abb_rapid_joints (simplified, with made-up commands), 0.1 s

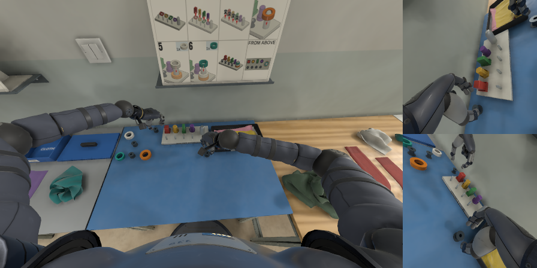R joints 53 33 -80 110 30 -64 51, 486 -34 74, 0 0 -100, 87 49 0, 40, tips 15 20 124, 24 75 126, 6 75 125, -10 40 66, -21 39 60. L joints 79 49 -103 80 89 -30 -19, 630 254 90, 12 11 -99, -68 74 0, 42, tips 15 -18 124, 23 -75 125, 6 -75 125, -10 -40 66, -21 -39 59. Torso joints 754. Base. Head 0 52. Camera 125 0 658, 62 0 -79, 0 -100 0
T_ROB_R: MoveAbsJ [52.7,33.5,-80.0,109.7,29.6,-64.2,50.8], v10, fine, tool0;
T_ROB_R: g_MoveTo 39.5;
T_ROB_R: Set_thumb [15.4,20.5,124.5];
T_ROB_R: Set_index [23.7,74.9,125.8];
T_ROB_R: Set_middle [5.9,75.1,125.2];
T_ROB_R: Set_ring [-9.8,40.5,66.0];
T_ROB_R: Set_little [-21.5,39.4,59.6];
T_ROB_L: MoveAbsJ [79.1,48.7,-103.5,80.4,88.7,-29.7,-18.9], v10, fine, tool0;
T_ROB_L: g_MoveTo 41.6;
T_ROB_L: Set_thumb [14.6,-18.3,124.1];
T_ROB_L: Set_index [23.4,-74.8,125.3];
T_ROB_L: Set_middle [6.4,-75.1,125.2];
T_ROB_L: Set_ring [-9.8,-40.0,65.8];
T_ROB_L: Set_little [-21.5,-39.3,59.3];
Set_torso [753.7];
Set_base [0.0,0.0,0.0];
Set_head [0.0,52.0];

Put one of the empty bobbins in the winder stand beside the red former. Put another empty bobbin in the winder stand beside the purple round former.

T_ROB_R: MoveAbsJ [52.7,33.5,-80.9,107.4,31.1,-60.1,46.7], v100, fine, tool0;
T_ROB_R: g_MoveTo 41.4;
T_ROB_R: Set_thumb [15.4,18.5,124.8];
T_ROB_R: Set_index [23.7,75.1,126.0];
T_ROB_R: Set_middle [5.9,75.2,125.5];
T_ROB_R: Set_ring [-9.9,40.4,66.4];
T_ROB_R: Set_little [-21.3,39.2,59.3];
T_ROB_L: MoveAbsJ [75.4,48.1,-98.4,75.0,100.9,-32.5,-40.8], v300, fine, tool0;
T_ROB_L: g_MoveTo 41.8;
T_ROB_L: Set_thumb [14.8,-18.1,124.1];
T_ROB_L: Set_index [23.4,-74.9,125.3];
T_ROB_L: Set_middle [6.3,-75.2,125.2];
T_ROB_L: Set_ring [-9.8,-39.9,65.8];
T_ROB_L: Set_little [-21.2,-39.2,58.6];
Set_base [0.1,0.0,0.0];
